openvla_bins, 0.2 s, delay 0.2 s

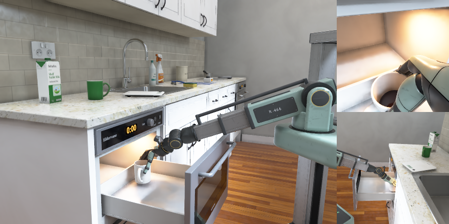R -127 269 1305, -53 85 -8, -39 -16 91, 79, tips 12 3 126, 21 102 125, 4 92 126, -12 99 121. Camera 579, 0 -98 -17

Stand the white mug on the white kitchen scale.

128 127 128 128 128 128 170 128 128 128 128 128 128 128 128 128 128 128 128
